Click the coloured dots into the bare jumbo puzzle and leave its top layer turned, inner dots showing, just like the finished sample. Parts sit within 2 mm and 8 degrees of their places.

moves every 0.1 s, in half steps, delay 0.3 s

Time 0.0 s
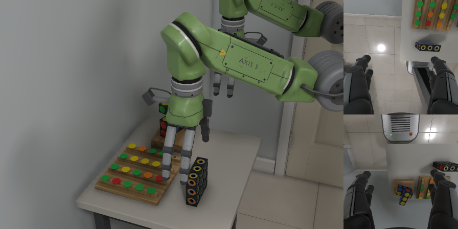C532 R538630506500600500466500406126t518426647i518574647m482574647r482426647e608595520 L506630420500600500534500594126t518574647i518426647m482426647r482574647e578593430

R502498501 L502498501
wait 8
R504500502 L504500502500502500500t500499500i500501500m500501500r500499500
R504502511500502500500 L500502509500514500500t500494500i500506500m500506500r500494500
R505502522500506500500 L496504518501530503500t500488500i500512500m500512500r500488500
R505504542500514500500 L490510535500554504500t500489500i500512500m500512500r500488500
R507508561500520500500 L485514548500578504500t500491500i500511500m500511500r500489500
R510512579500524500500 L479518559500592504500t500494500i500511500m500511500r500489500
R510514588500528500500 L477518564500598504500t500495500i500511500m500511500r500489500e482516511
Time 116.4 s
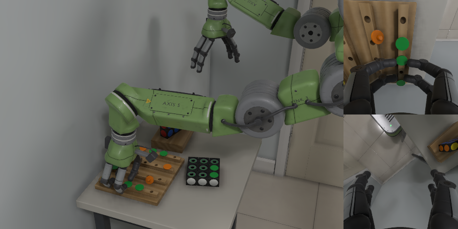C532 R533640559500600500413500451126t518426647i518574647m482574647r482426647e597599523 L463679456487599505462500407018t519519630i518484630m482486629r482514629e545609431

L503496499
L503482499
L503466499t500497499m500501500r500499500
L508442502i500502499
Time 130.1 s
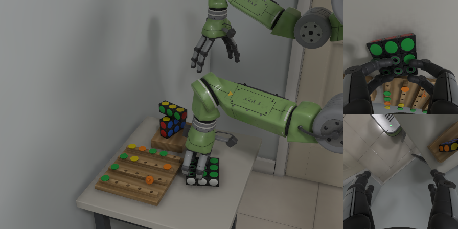C532 R533640559500600500413500451126t518426647i518574647m482574647r482426647e597599523 L513679470488599509471505405030t519522628i518477631m482477630r482522630e583611420

hold
L503514497i500500501
L503506499t500502506
L503498499i500500501
L500488500t500503505
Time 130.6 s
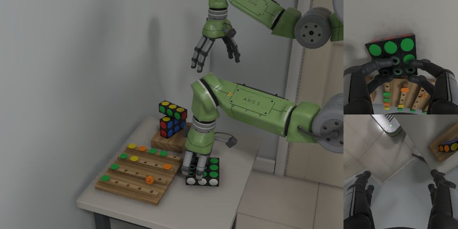C532 R533640559500600500413500451126t518426647i518574647m482574647r482426647e597600523 L513679470488599508471505405029t519522628i518477630m482477630r482523630e582611420

L493482501t499504504
L473482510501502503500
L453486516t500500498
L430492523499504502500t501498496i500500499
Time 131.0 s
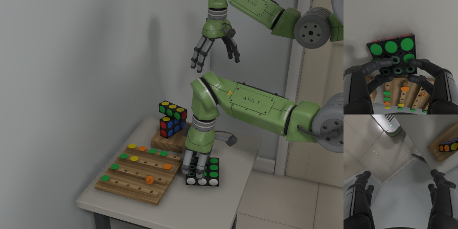C532 R533640559500600500413500451126t518426647i518574647m482574647r482426647e597600523 L513678470489599508471505405030t519522633i518477631m482477630r482523630e583611420

L412494528
L404496531497504501500
L404498531497504501500
L406498532498504504500
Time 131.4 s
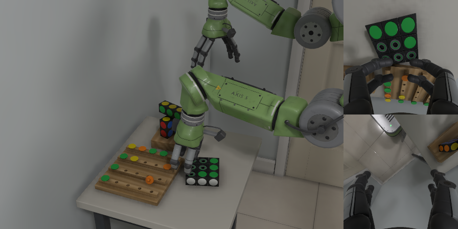C532 R533640559500600500413500451126t518426647i518574647m482574647r482426647e597599523 L503675473488599509469504405031t518524632i518477631m482477630r482523630e575611425

L409498531498504504500
L409498531498504504500
L409498531497504503500
L417500528499504502500
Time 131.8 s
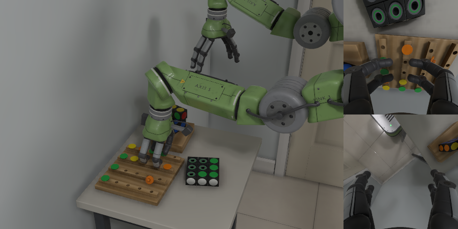C532 R532640559500600500413500451126t518426647i518574647m482574647r482426647e597600523 L483675479488599507466503406030t519523631i518477630m482477630r482523630e557608435

L430502523499504502500
L457508513
L478510505
L495512502
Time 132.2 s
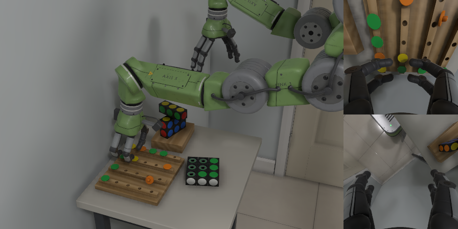C532 R533640559500600500413500451126t518426647i518574647m482574647r482426647e597599523 L464675485488599506463501407030t519523631i518477630m482477630r482523630e538601444

L500506500
hold
hold
L502506501t500498500i500502500m500502500r500498500
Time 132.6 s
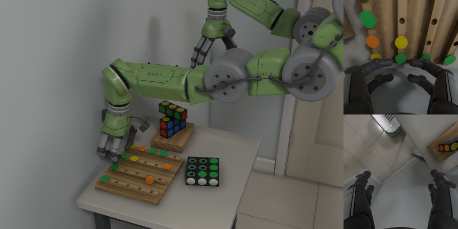C532 R533640559500600500413500451126t518426647i518574647m482574647r482426647e598599523 L457678487488599506463501407030t519523631i518477630m482477630r482523630e531598447

L504508502t500492500i500508500m500508500r500492500
L504506502t500499500i500501500m500501500r500499500
Lt500498498i500504498m500504498r500496498
Lt500503500i500503500m500503500r500497500
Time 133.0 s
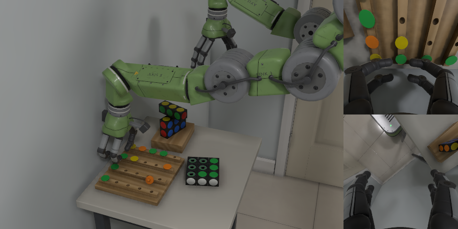C532 R533640559500600500413500451126t518426647i518574647m482574647r482426647e597599523 L457679487487599506463500407030t519523631i518477630m482477630r482522630e531598448

Li500504501m500504501r500496501
Li500503501m500504501r500497501
Lt500498500i500501500m500501500r500500501
Lt500495499i500503498m500503498r500497498
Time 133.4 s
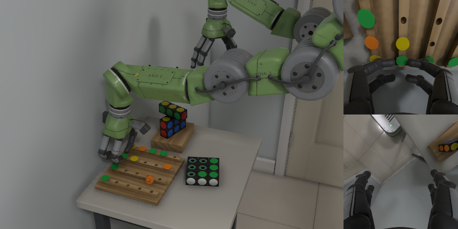C532 R533640559500600500413500451126t518426647i518574647m482574647r482426647e597599523 L457680487487599506463500407022t519520630i518482629m482482629r482517629e531598448

Lt500497500i500502500m500502500r500498500
Li500501500m500501500r500499500
L501496498t500497499i500505498m500503499r500497499
L501484498m500504498r500496498
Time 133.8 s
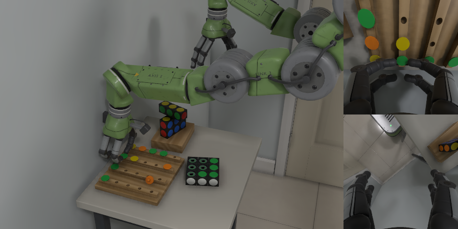C532 R533640559500600500413500451126t518426647i518574647m482574647r482426647e597599523 L457680487487599506463500407019t519519630i518484630m482485630r482515630e531598448

L503470497t500496498i500506497m500505498r500495498
L512462497t500495498i500507498m500504499r500496499
L526464492i500507497m500503499r500497499
L551474486t499494497i500508497m500502499r500498499
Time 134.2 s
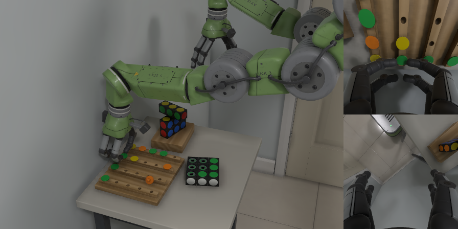C532 R533640559500600500413500451126t518426647i518574647m482574647r482426647e597599523 L457678487487599506463500407017t519518631i518485630m482489629r482512629e531598448

L574490477e567536469
L591498474
L601500472
L603500473t501495498i500507497m500500501r500500501
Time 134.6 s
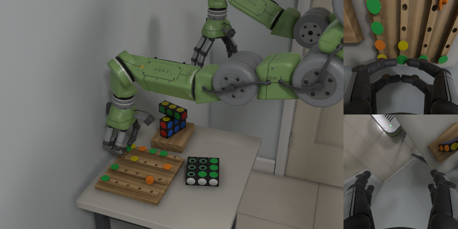C532 R533640559500600500413500451126t518426647i518574647m482574647r482426647e597599523 L462672486487599506463500407016t519518631i518486631m482492628r482508628e538600445

L604502471
L604502471t500496498i500506497r500501501
L604502471m500499500
L598500473t500497499i500505498m500498501r500502501
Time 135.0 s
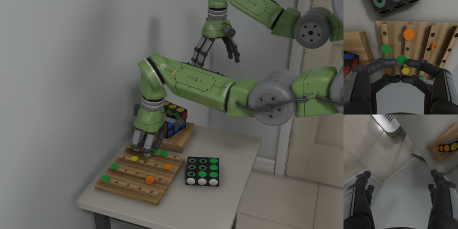C532 R533640559500600500413500451126t518426647i518574647m482574647r482426647e597599523 L482671481487599506463500407016t518518631i518485631m482493628r482508628e556607436

L591502476t500498499i500504498m500497501r500502501
L568504481r500502501
L543506487
L520510494
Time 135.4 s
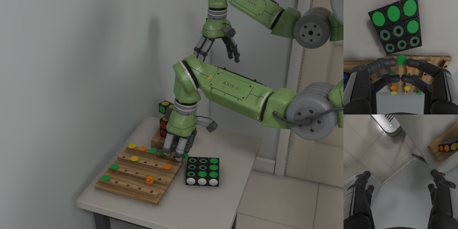C532 R533640559500600500413500451126t518426647i518574647m482574647r482426647e597599523 L503671476486599506463500407016t518517631i518485631m482492629r482509629e574609426

L507514499t500497499i499505498m500501500r500499500
L503514499t500496498i499506497m500502499r500499499
L503508499i499506497r500498499
Li499506497r500499499
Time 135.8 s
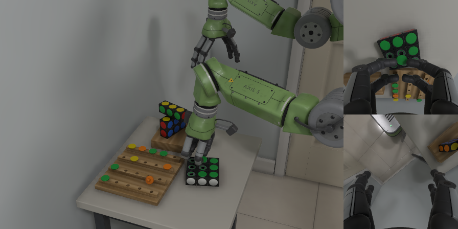C532 R533640559500600500413500451126t518426647i518574647m482574647r482426647e597599523 L513672473487599506463500407016t518518631i518485631m482490629r482510629e581609421

Li499505497
L501500498i499505497
Li499505498
Li499505498
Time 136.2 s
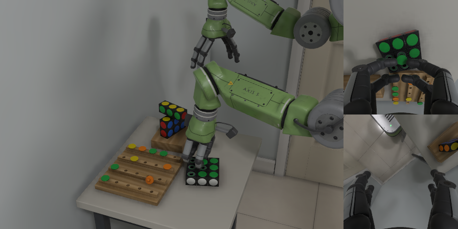C532 R533640559500600500413500451126t518426647i518574647m482574647r482426647e597599523 L513674474487599506463500407016t518518631i518485631m482491629r482509629e581610421

Li499505498
L500500500t500497498i499505497m500499500
L500504500
L500510500i499505497r500501500
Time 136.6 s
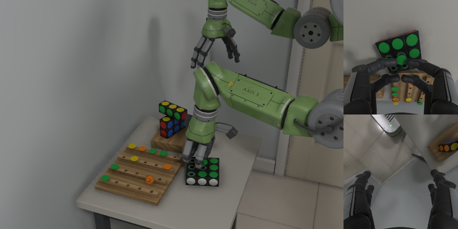C532 R533640559500600500413500451126t518426647i518574647m482574647r482426647e597599523 L513674473487599506463500407016t518518631i518485631m482491628r482509628e581610421

L500516500i499505497
L500516500t500496498i499506497m500501500r500499500
L501512498i499507497m500502500
L503508499t500495498i499507497
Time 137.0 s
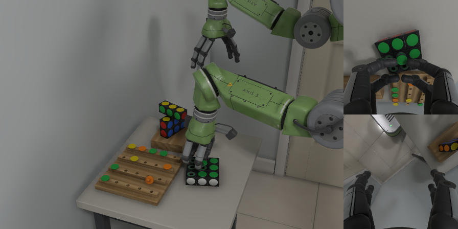C532 R533640559500600500413500451126t518426647i518574647m482574647r482426647e597599523 L513676473487599505463500407016t518518631i518485631m482491629r482509628e581610421

Li499507497
Lt500496498i499506497
L501500498i499505497m500499500r500501500
Li498505498m500498501r500502501
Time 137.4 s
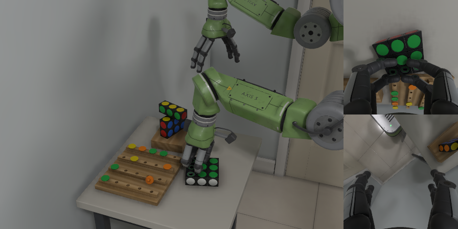C532 R533640559500600500413500451126t518426647i518574647m482574647r482426647e597599523 L513679474487599506463500407016t518518631i518485631m482492629r482508628e581611422

Lt500498499i499503499m500499500r500501500
Lt500500501i500501500m500501500r500499500
Lt500501500i500499500m500500499r500500499
L501502498t500502500i500498500m500499500r500501500
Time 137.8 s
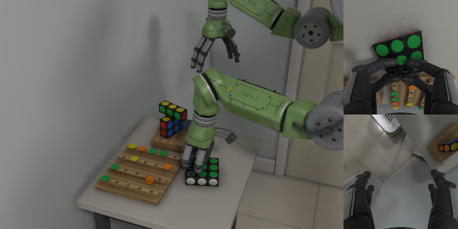C532 R533640559500600500413500451126t518426647i518574647m482574647r482426647e597599523 L513679474487599506463500407016t518517631i518485631m482492629r482509629e581611422

Lt500504500i500497500m500497500r500503500
Lt500505500i500496500m500496500r500504500
Lt500509501i500490500m500488501r500511501
L502498501t500509501i500490500m500489502r500511502
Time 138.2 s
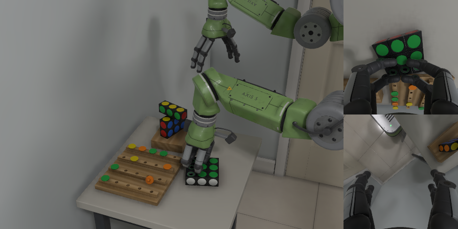C532 R533640559500600500413500451126t518426647i518574647m482574647r482426647e597599523 L513679474487599506463501407017t518518631i518485631m482491628r482509628e581611422

L503494503i500491500m500491502r500509502
L504490506503500499500i500497500m500495501
L505490513505500498500t500499500i500502500
L505494518507500499500t500495499r500501500
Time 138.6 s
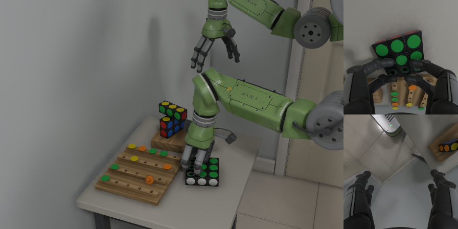C532 R533640559500600500413500451126t518426647i518574647m482574647r482426647e597599523 L513679474487599506463500407032t518525630i518477631m482482629r482518629e581611422

L506502516505500498500
L504512506t500496500r500501500
L502518501i500501500
L501518498502500501500
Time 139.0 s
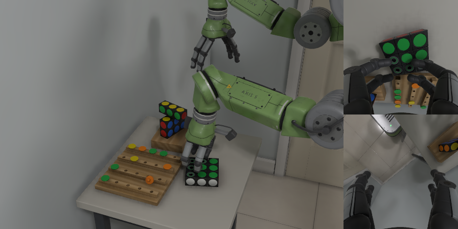C532 R533640559500600500413500451126t518426647i518574647m482574647r482426647e597599523 L514677476488599508463503407035t518527631i518476631m482477630r482522630e580611422

L503518499
hold
Lt500501503
Lt500502504
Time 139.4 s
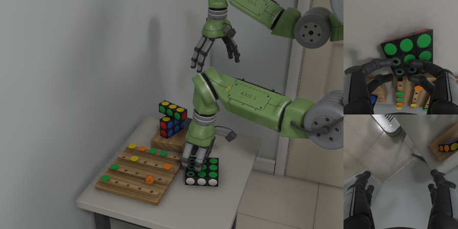C532 R533640559500600500413500451126t518426647i518574647m482574647r482426647e597599523 L514679478489599509463504407029t518522629i518477630m482477631r482523630e580611422

hold
L504510500t500502505
L505502498i500499501
L501492498t501502505
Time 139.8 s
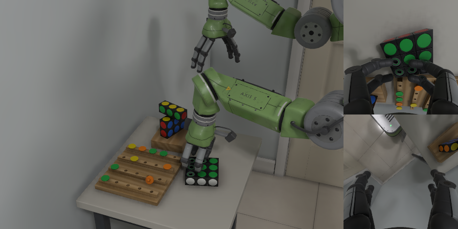C532 R533640559500600500413500451126t518426647i518574647m482574647r482426647e597599523 L514679478489599509463504407029t518522628i518477630m482477631r482523630e580611423

L496484498
L479480497
L455482497t500500499
L431490497499500502500t499499497
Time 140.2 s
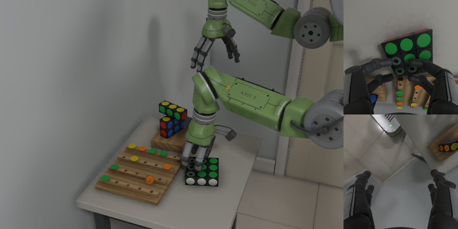C532 R533640559500600500413500451126t518426647i518574647m482574647r482426647e597600523 L513678478489599509463505407030t519523632i518477631m482477631r482523630e580611423

L411496497497500501500
L400498498497500501500
L398498497497500501500
L398498497497500503500
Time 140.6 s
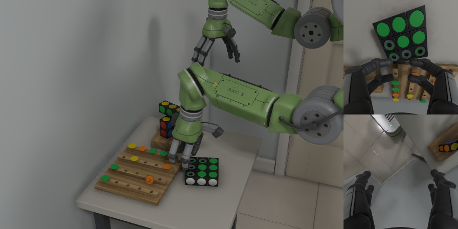C532 R533640559500600500413500451126t518426647i518574647m482574647r482426647e597599523 L503675477489599509463504407031t519523632i518477631m482477631r482523630e575610426

L398496497
L400496498498500504500
L398498497498500504500
L402500497
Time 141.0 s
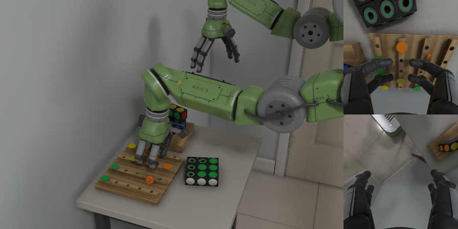C532 R532640559500600500413500451126t518426647i518574647m482574647r482426647e597599523 L481675476489599507462502407030t518523631i518477631m482477631r482523630e558608434

L413500497498500504500
L435504498
L461510498
L485512500499500502500
